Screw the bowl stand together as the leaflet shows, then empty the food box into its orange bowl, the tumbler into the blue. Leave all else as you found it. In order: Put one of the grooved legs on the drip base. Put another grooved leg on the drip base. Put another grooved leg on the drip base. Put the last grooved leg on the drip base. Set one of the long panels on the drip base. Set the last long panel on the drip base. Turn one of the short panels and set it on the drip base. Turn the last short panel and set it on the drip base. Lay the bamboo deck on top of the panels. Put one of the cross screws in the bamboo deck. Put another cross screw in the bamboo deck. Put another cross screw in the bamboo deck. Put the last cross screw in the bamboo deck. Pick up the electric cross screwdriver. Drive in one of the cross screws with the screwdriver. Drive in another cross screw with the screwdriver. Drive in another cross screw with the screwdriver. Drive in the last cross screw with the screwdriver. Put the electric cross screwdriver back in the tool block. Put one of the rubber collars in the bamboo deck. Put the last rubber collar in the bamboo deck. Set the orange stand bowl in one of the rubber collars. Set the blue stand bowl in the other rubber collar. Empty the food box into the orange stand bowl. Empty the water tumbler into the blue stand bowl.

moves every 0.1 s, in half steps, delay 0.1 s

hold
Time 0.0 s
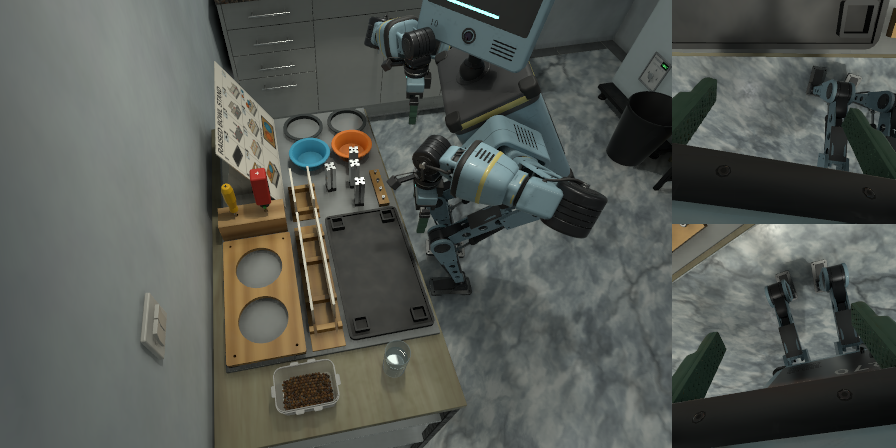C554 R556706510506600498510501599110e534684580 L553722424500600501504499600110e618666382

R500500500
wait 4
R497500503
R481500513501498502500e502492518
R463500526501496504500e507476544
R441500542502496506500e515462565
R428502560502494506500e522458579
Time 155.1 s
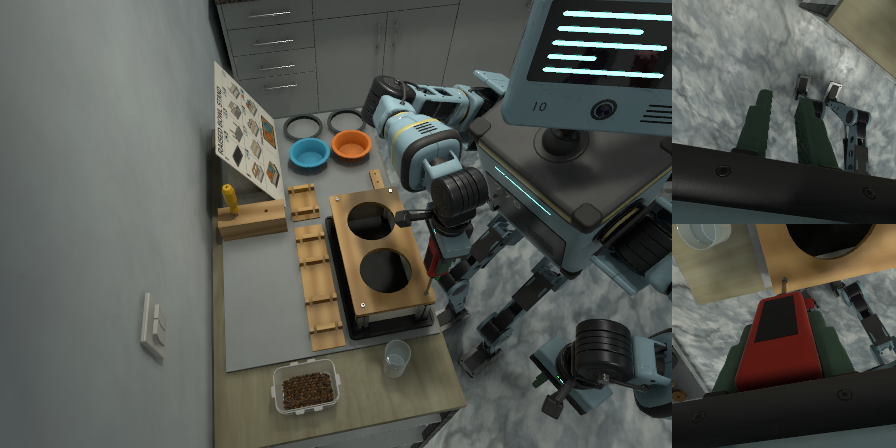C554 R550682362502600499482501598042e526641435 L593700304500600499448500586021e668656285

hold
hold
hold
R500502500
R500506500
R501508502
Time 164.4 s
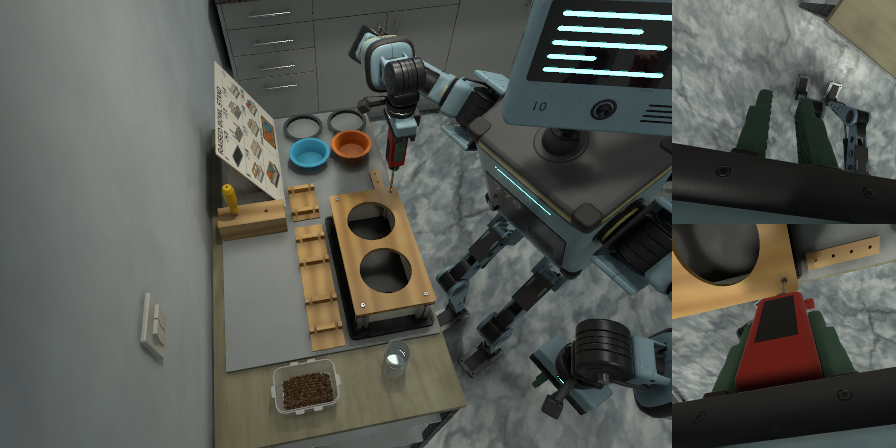C554 R535682441501600499482501598042e521655513 L593700304500600499448500586021e668656285

R500500500
hold
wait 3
R500500500
hold
R500500500
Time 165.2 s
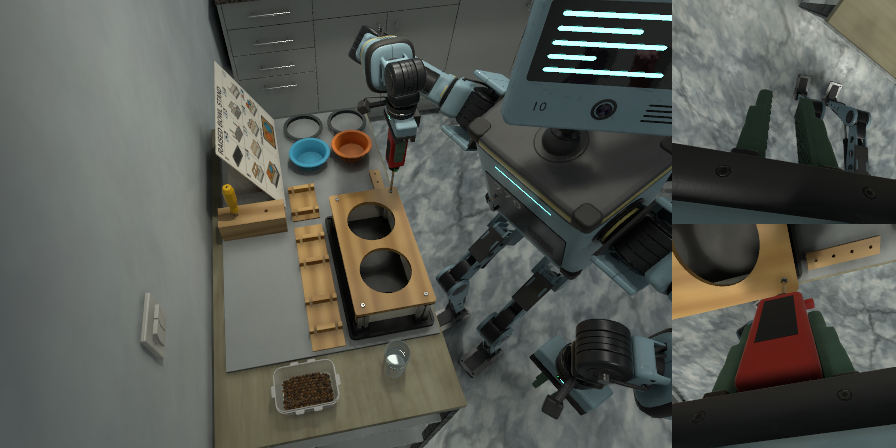C554 R535683441501600499482501598042e521655513 L593700304500600499448500586021e668656285

hold
hold
R502500499
R502502499
hold
R500504500
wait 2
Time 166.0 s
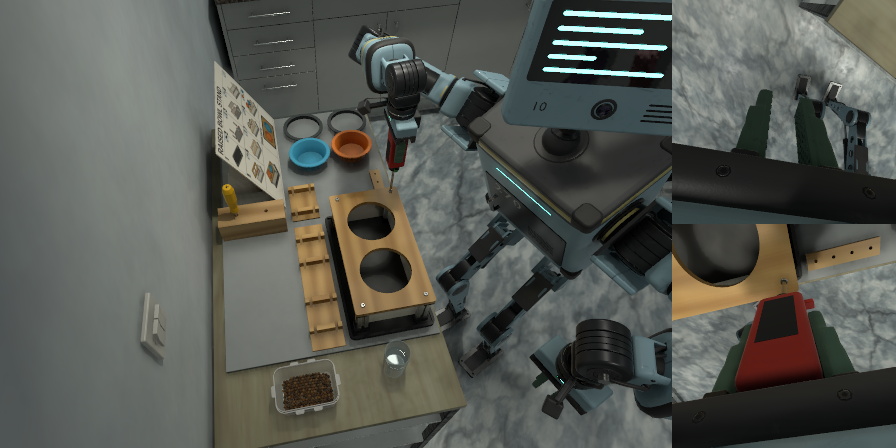C554 R535683441501600499482501598042e521655513 L593700304500600499448500586021e668656285

hold
hold
R500502500
hold
R501502502
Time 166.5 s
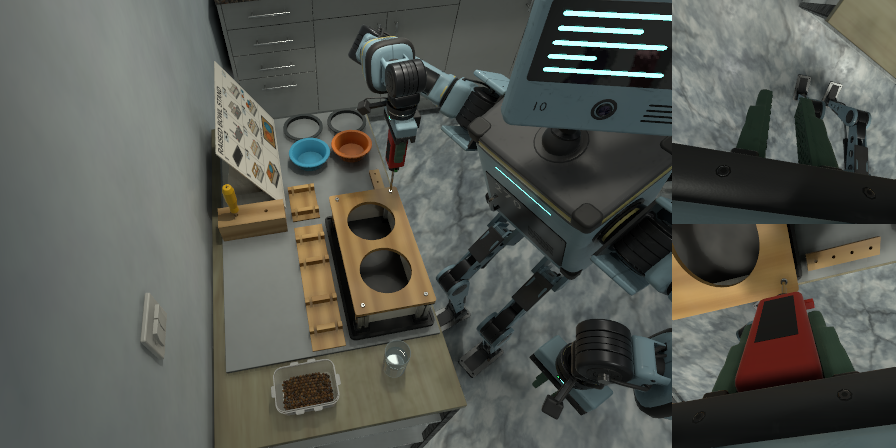C554 R535683441501600499482501598042e521656513 L593700304500600499448500586021e668656285

R503504501
R504504499
R503502497
R501502497
R499502496
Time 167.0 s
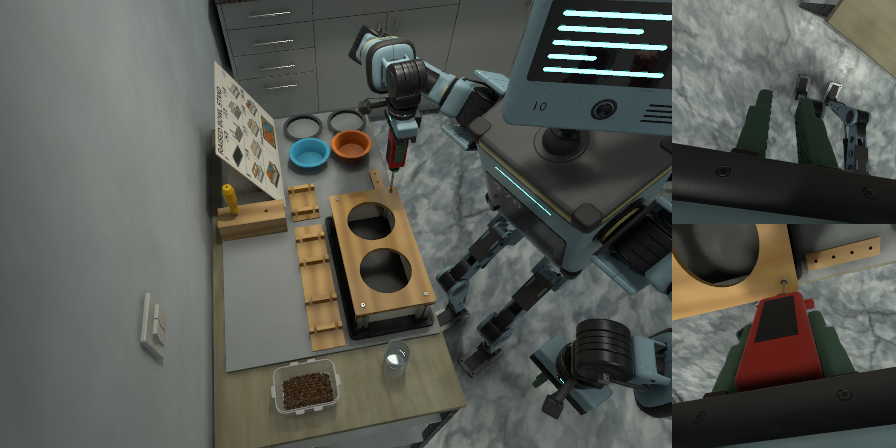C554 R535683441500600499482501598042e521655512 L593700304500600499448500586021e668656285

R497502499
R497504499
R498502501
R496502501
R497502503
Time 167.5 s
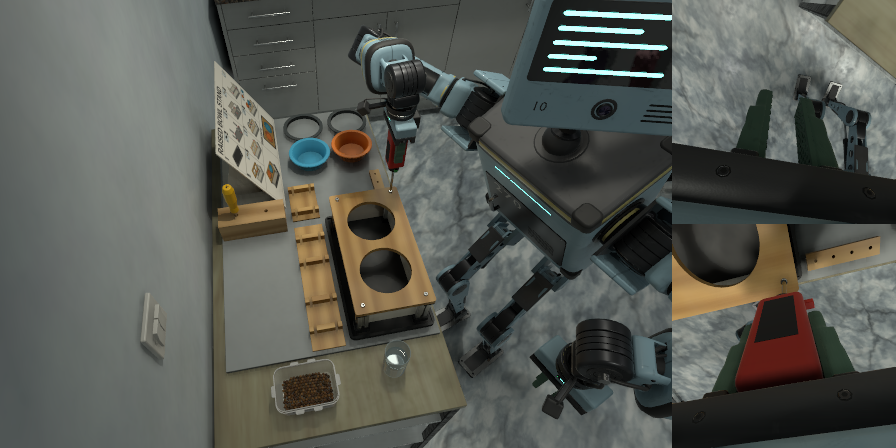C554 R535683441501600500482501598042e521656512 L593700304500600499448500586021e668656285

R501504504
hold
R501502502
R501502502
R503502503
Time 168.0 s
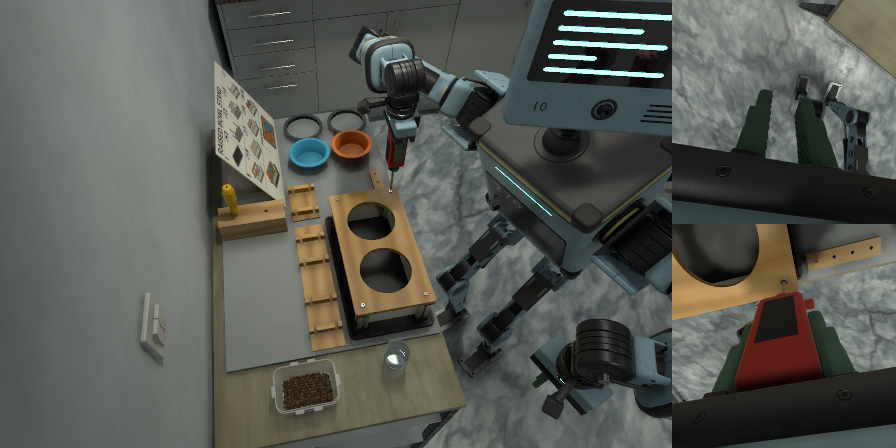C554 R535683441501600499482502598042e521656513 L593700304500600499448500586021e668656285

R504504501
R504502501
R504502499
R504504499
R503504497
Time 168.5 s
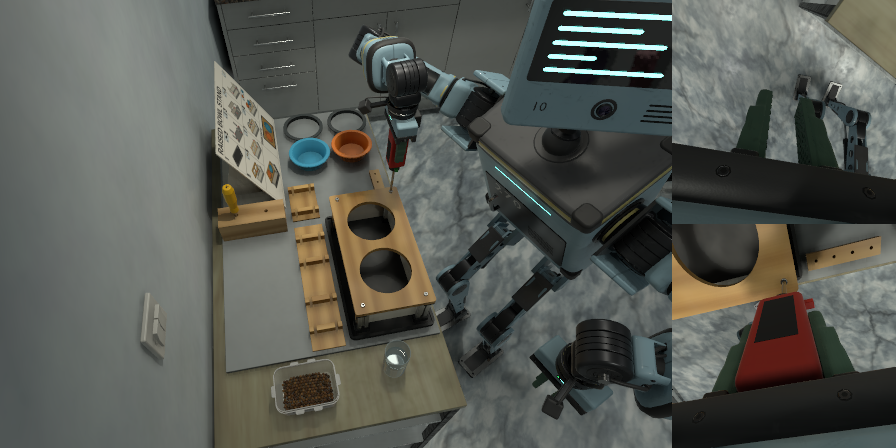C554 R535684441500600499482501598042e521656513 L593700304500600499448500586021e668656285

R502502495
R501502496
R499502496
R499504496
R499504496
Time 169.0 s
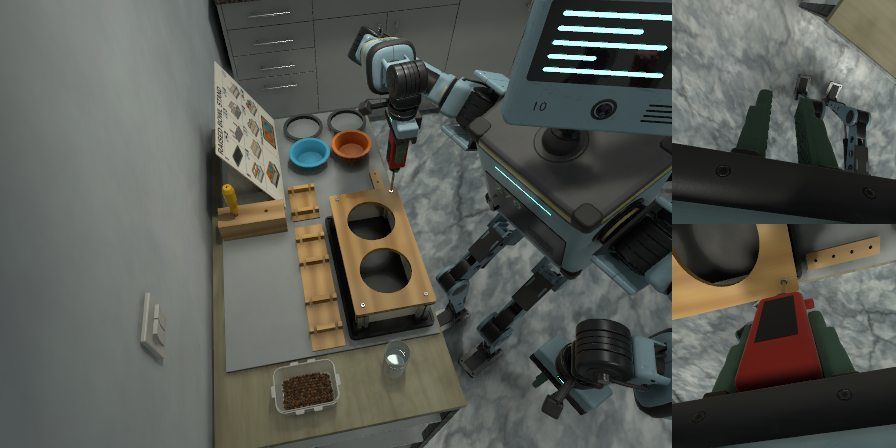C554 R535684440501600500482500598042e520655512 L593700304500600499448500586021e668656285

R497502497
hold
R497502497
R496502499
hold
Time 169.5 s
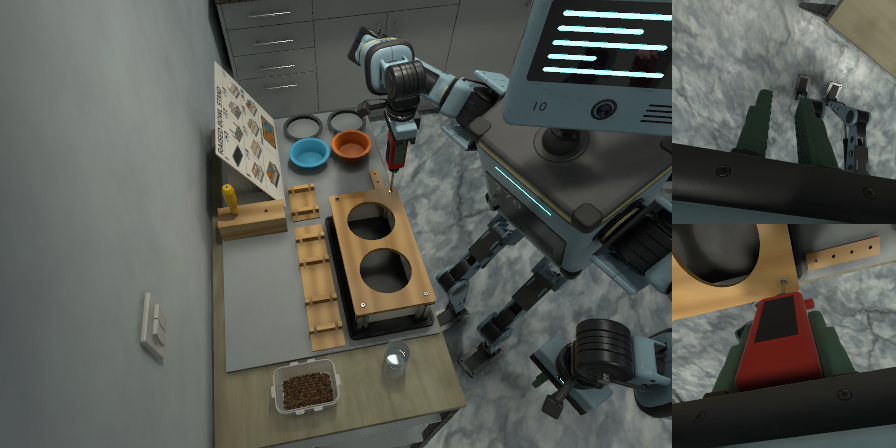C554 R535684440501600500482500598042e520656512 L593700304500600499448500586021e668656285

R496502501
hold
R497502503
hold
R499504503
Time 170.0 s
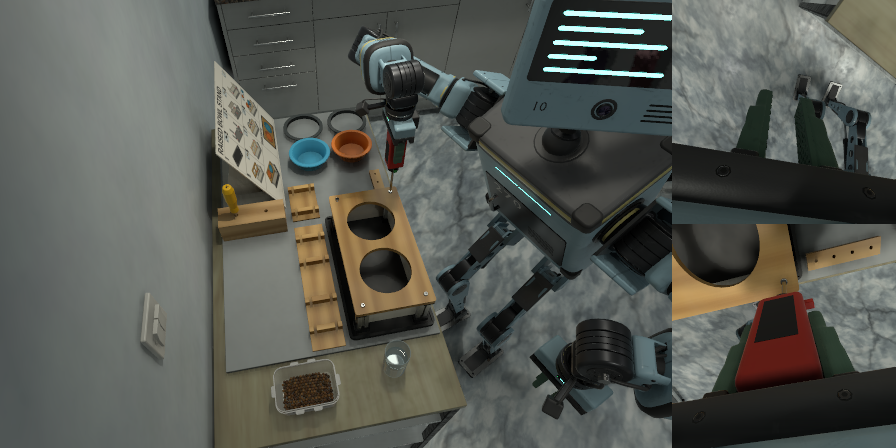C554 R534684441502600499482501598042e521656513 L593700304500600499448500586021e668656285

R499502503
R499502504
hold
R501502504
hold
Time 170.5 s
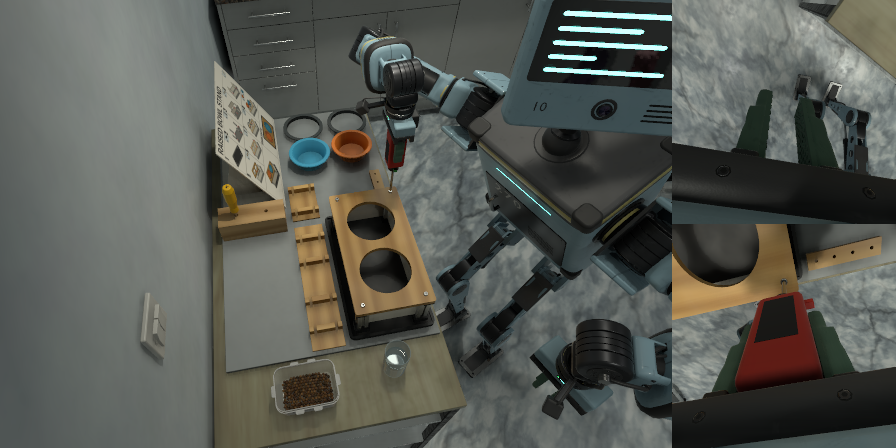C554 R535684441502600498482502598042e521657514 L593700303500600499448500586021e668656285

R501504504
R503502503
hold
R503502503
R504504501
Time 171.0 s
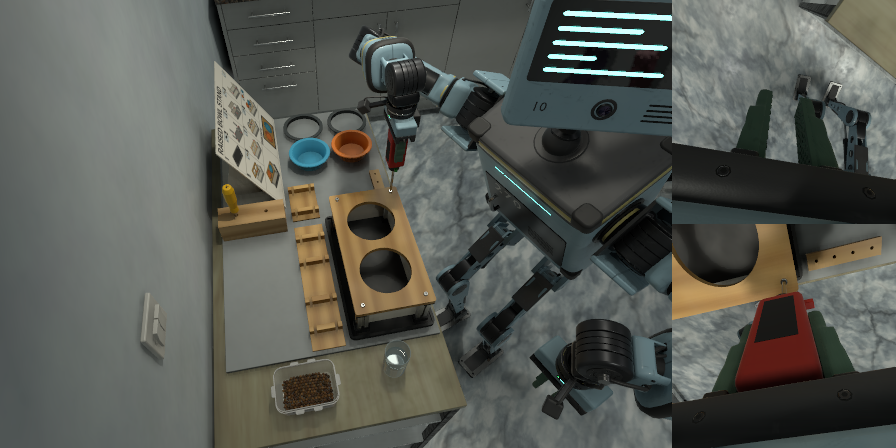C554 R535684441501600498482502598042e521657514 L593700303500600499448500586021e668656285

hold
R503502501
hold
R501502502
hold
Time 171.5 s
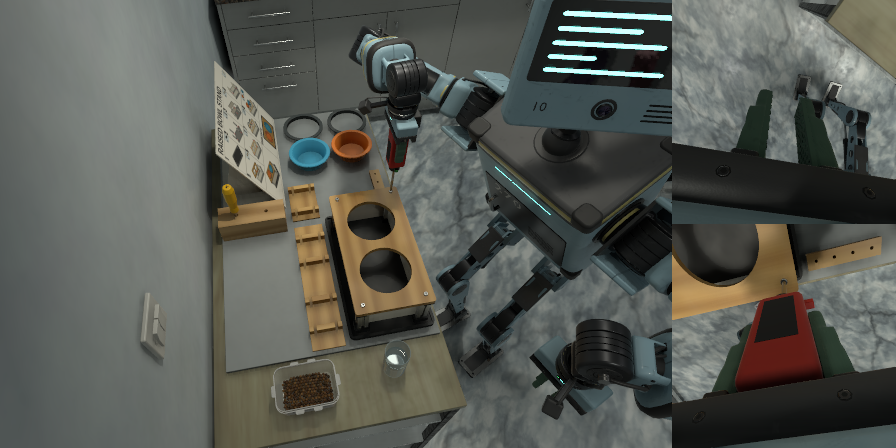C554 R535684441500600498482502598042e521656514 L593700303500600499448500586021e668656285

hold
hold
R500502500500500500500
R500504500498500501500
hold
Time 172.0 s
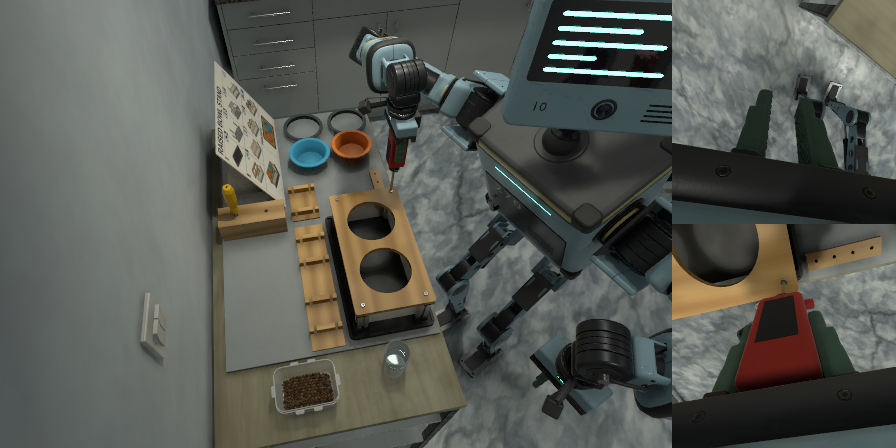C554 R535684441500600498482502598042e521656514 L593700304500600499448500586021e668656285

R501502497
R502502495
R502502493
R502502493
R502502493
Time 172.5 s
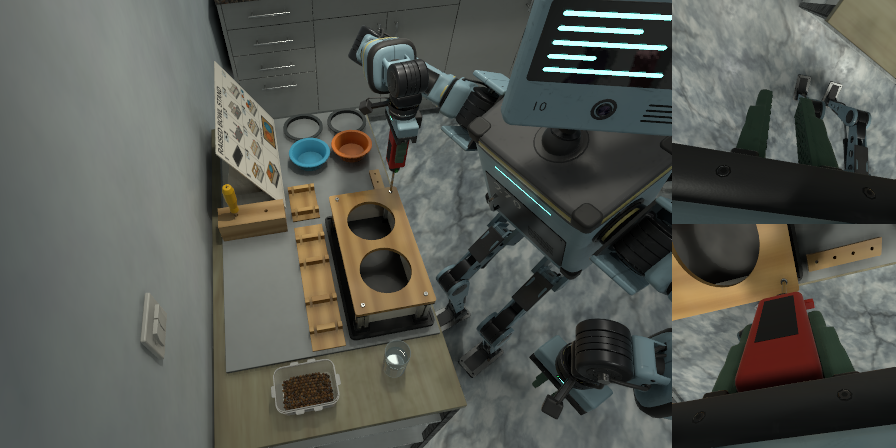C554 R536684441500600499482501598042e521656513 L593700304500600499448500586021e668656285

hold
R500502494
R499502492
R497500492
hold
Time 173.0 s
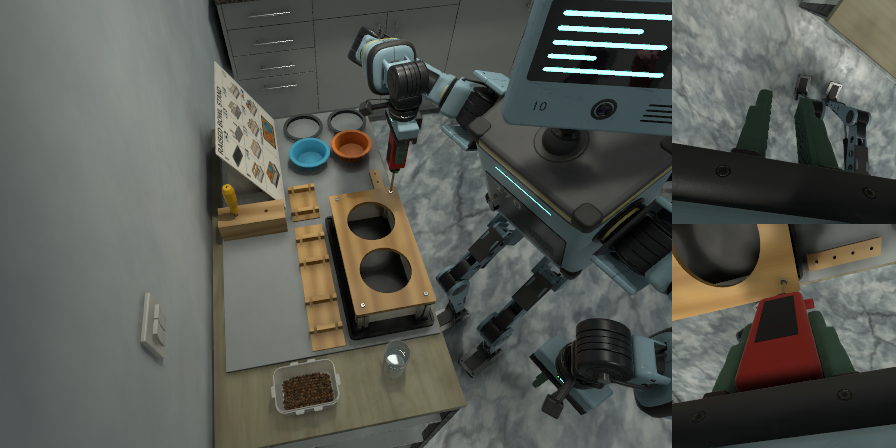C554 R536684440500600500482500598042e520656512 L593700304500600499448500586021e668656285

R498502494494500500500
R495502493
hold
R495502493
R494502496
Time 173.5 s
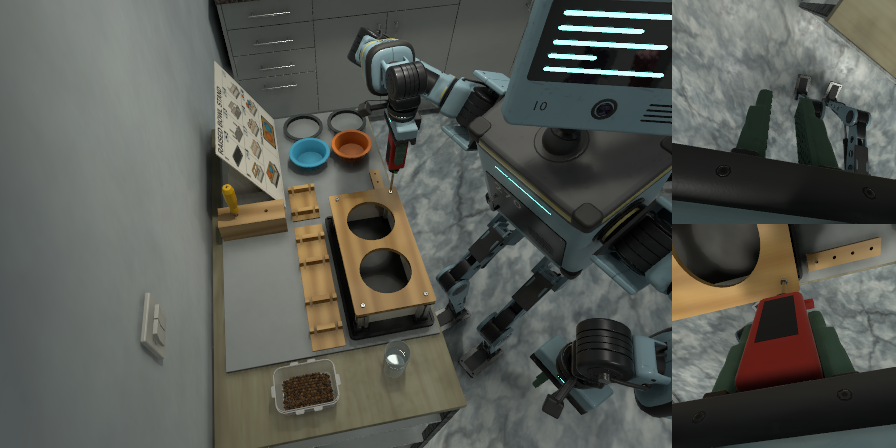C554 R535684440501600500482500598042e520656511 L593699304500600499448500586021e668656285

R492500496
hold
R494502496
R495502498
hold
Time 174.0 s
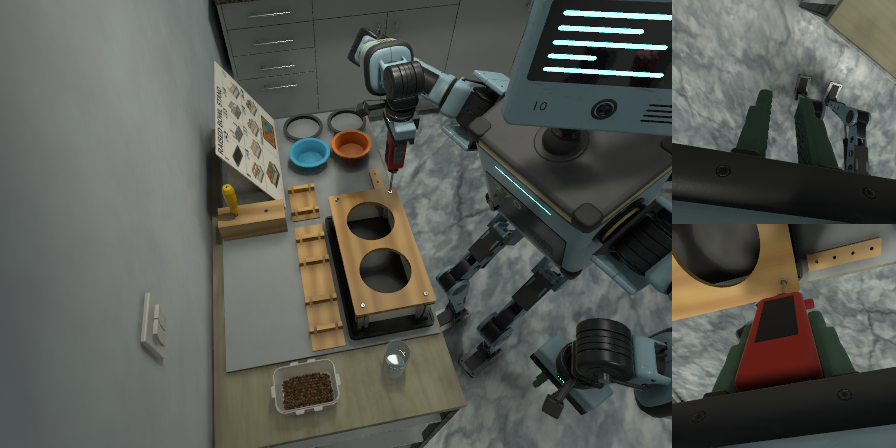C554 R534684440502600499481501598042e520657512 L593700304500600499448500586021e668656285

R496502499
R496502499
R496500499
R498502501
hold
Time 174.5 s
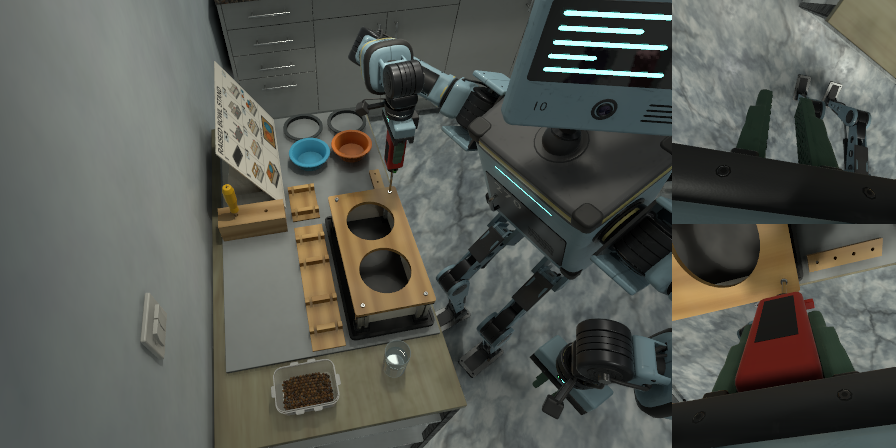C554 R534684441501600498481502598042e521657513 L593700304500600499448500586021e668656285

R499502503
R501502502
hold
R502502499
hold
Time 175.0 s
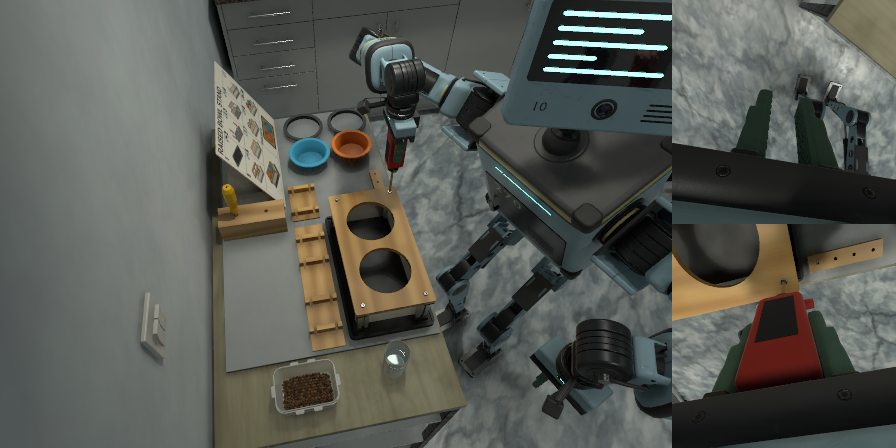C554 R535684441500600497482503598042e521657514 L593700304500600499448500586021e668656285

R502500499
R504502499
R503502497
R499502496
hold
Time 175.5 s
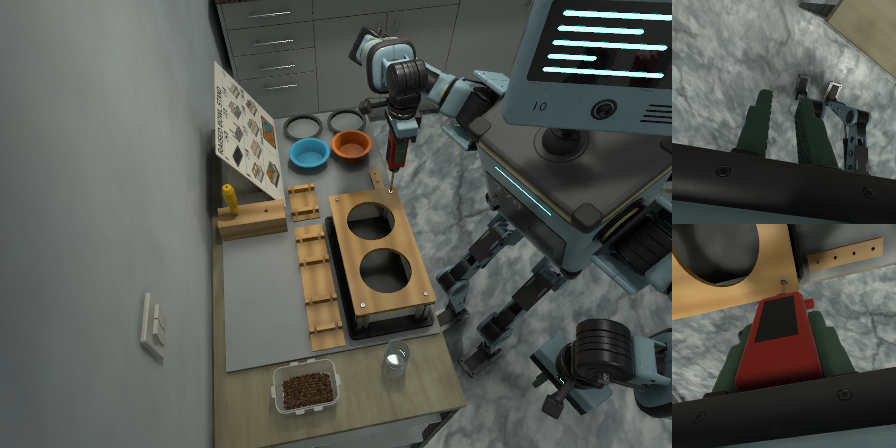C554 R535684441500600498482502598042e521657514 L593700304500600499448500586021e668656285

R497502499
hold
hold
hold
R501502496
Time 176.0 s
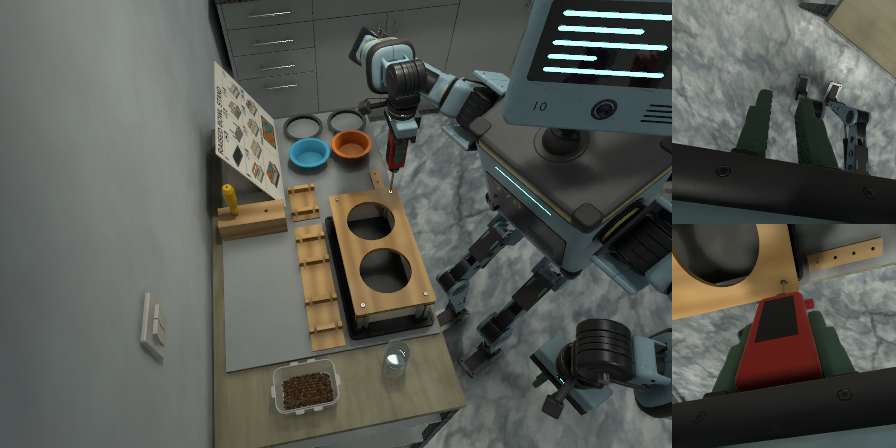C554 R535684441500600498482502598042e521657514 L593700304500600499448500586021e668656285

R500502494
R497502492
hold
R497502497
R497502497496502501500
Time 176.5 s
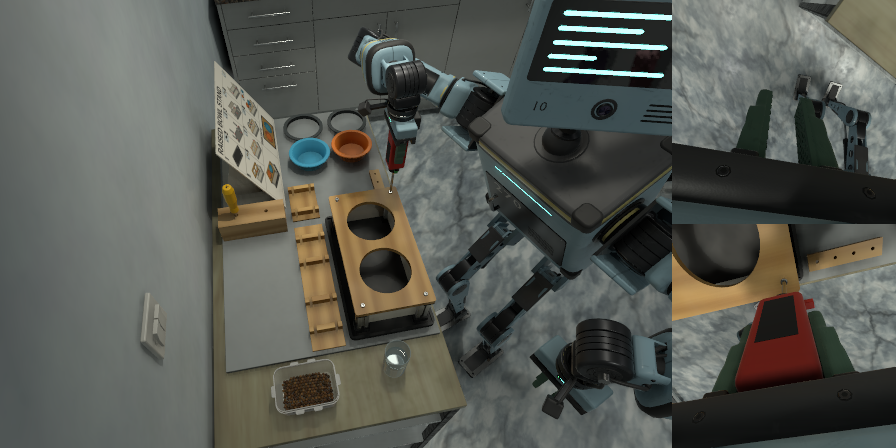C554 R535684441500600499482501598042e520657513 L593700304500600499448500586021e668656285

R497502499496504501500
R497502497496500501500
R497502497496494501500
R499502496496494501500
hold
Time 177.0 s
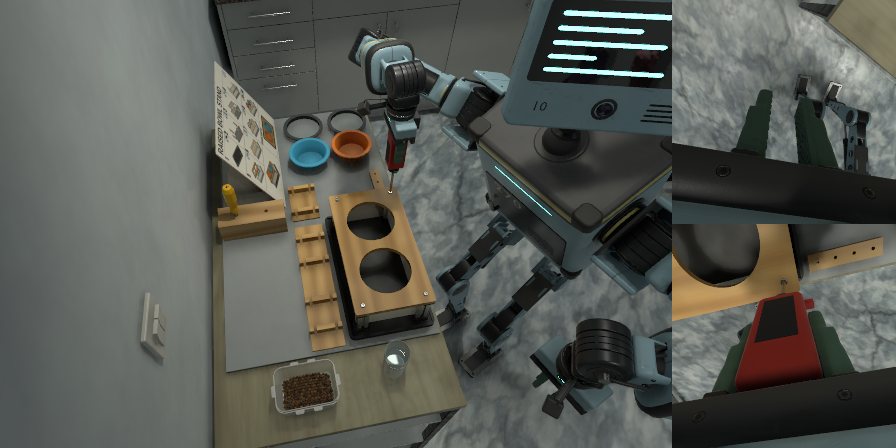C554 R535684441501600498481502598042e521657513 L593700304500600499448500586021e668656285

R499500496496504501500
R497502497498508501500
R499502496498504501500
R501502497496496501500
R500502500496492501500
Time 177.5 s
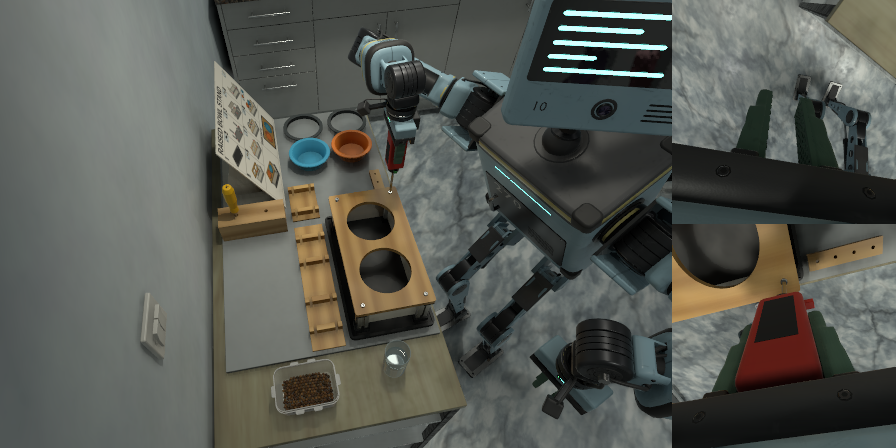C554 R535684441501600499483502599042e520657513 L593700304500600499448500586021e668656285

R499502498496496501500
R501502496498504501500
R499502496498508501500
R499502496
R499502496496498501500
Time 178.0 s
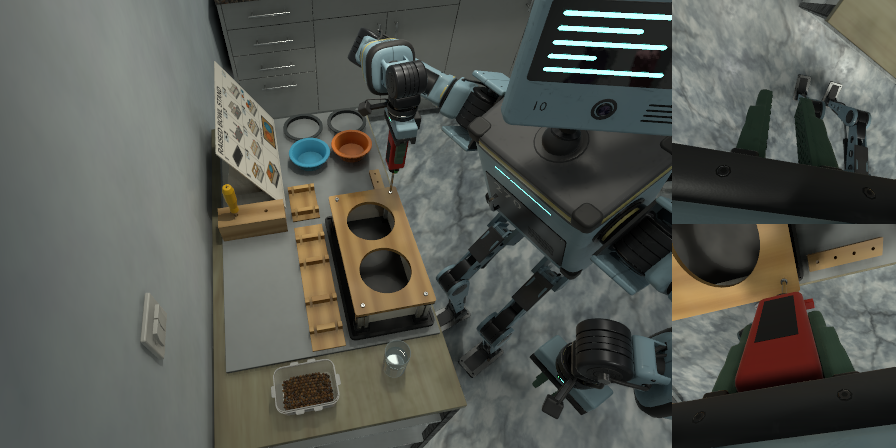C554 R535684441500600498482502598042e520657513 L593700304500600499448500586021e668656285

R498502494496492501500
hold
R496502495496502501500
R497502497496508501500
hold
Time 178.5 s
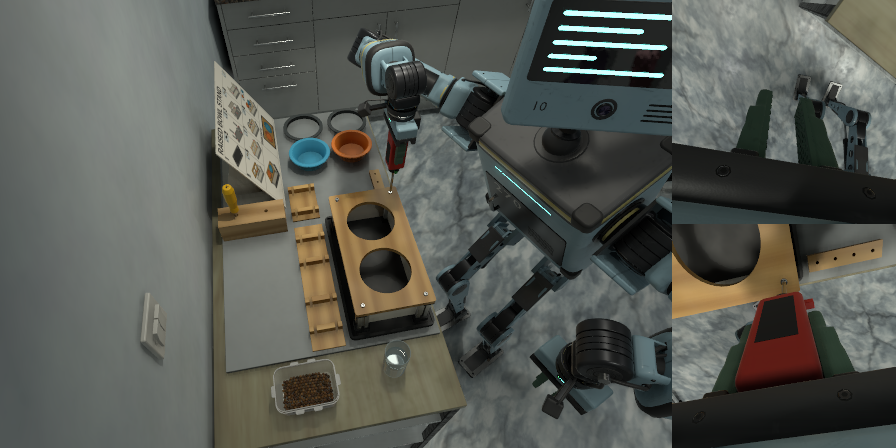C554 R535685440501600499481501598042e520657512 L593700304500600499448500586021e668656285

R497502497496500501500
R497502497496494501500
R496502499496494501500
R497502499496500501500
R500502500497506503500
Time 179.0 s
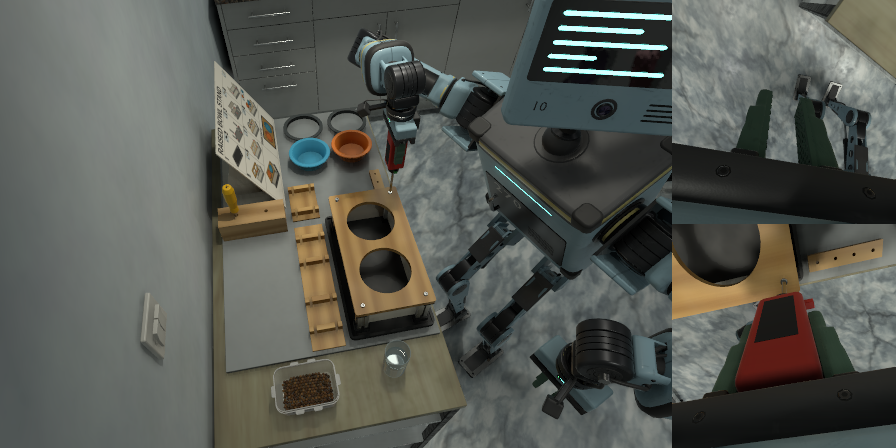C554 R535685441501600498480502598042e520658513 L593700304500600499448500586021e668656285

R500502500497506503500
R499502498498502501500
R501502497498496501500
R501502497498492501500
R501502497498496501500
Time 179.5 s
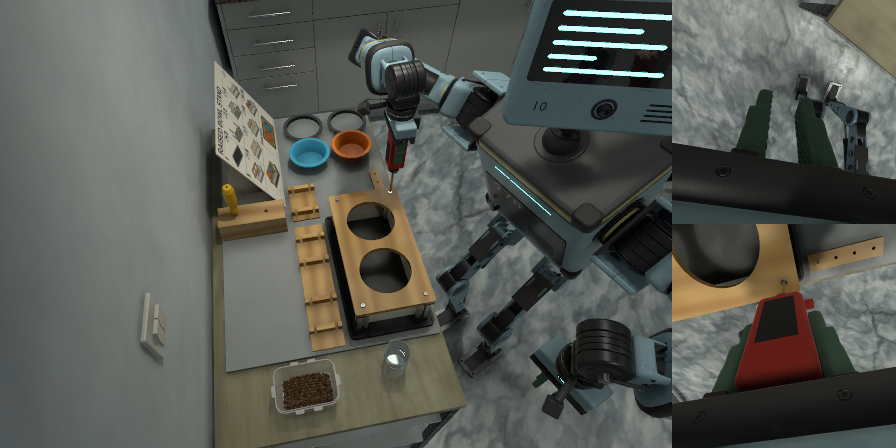C554 R535685441500600498482502598042e520658513 L593700304500600499448500586021e668656285

R501502496498504501500
R499502496498508501500
R498502494
R498500494498496501500
R498502494496492501500
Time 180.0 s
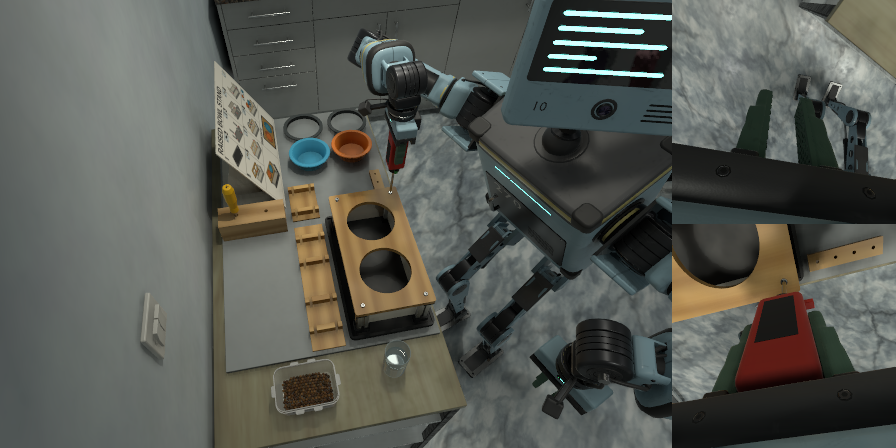C554 R535685440500600499483501599042e520657512 L593700304500600499448500586021e668656285

R496502495
R494502496496502499500
R495502498496508499500
hold
R497500497495498504500
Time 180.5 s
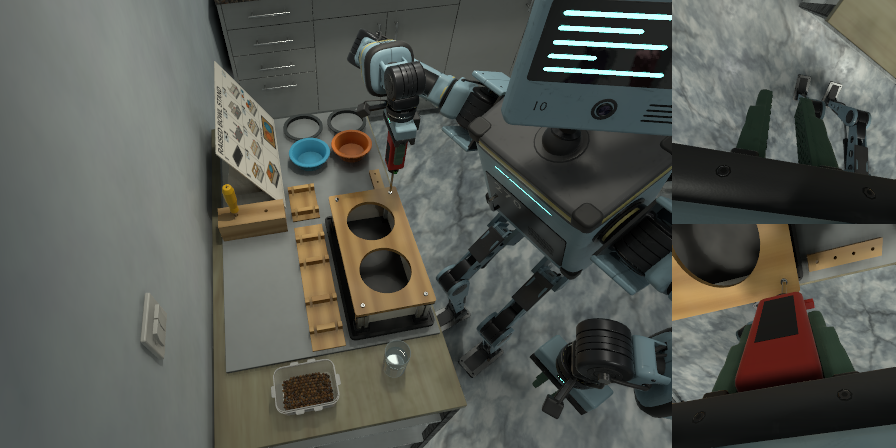C554 R535685440501600499482501598042e520658512 L593700304500600499448500586021e668656285

R495502498497494503500
R496502499
hold
R498502501497506503500
R496502501497508503500
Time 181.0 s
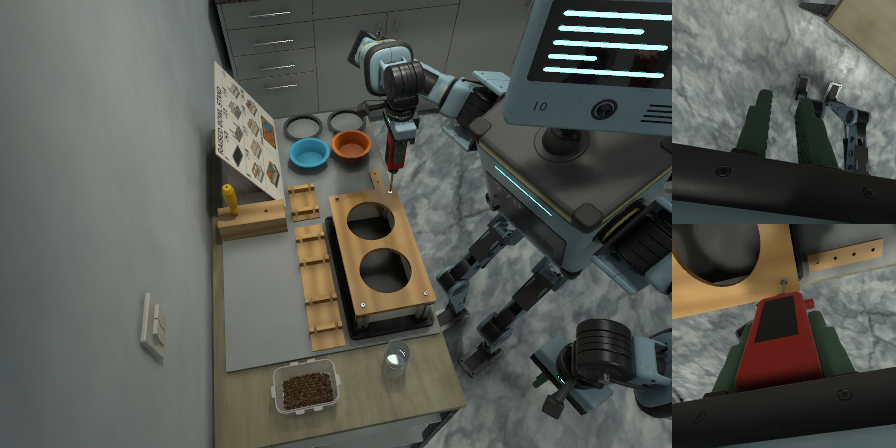C554 R535685441501600499481502598042e520658513 L593700304500600499448500586021e668656285

R498502501497502503500
R499502498497494503500
R499502498499492503500
R499502498499498503500
R499502498499506503500
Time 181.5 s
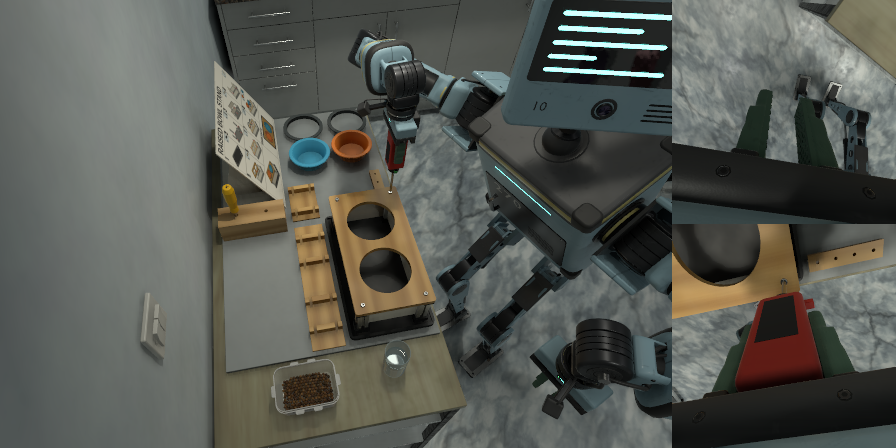C554 R535685441501600498479502598042e520658513 L593700304500600499448500586021e668656285

R501502497498508501500
R501502497498504501500
R501502497498498501500
R501502496498494501500
R502502495
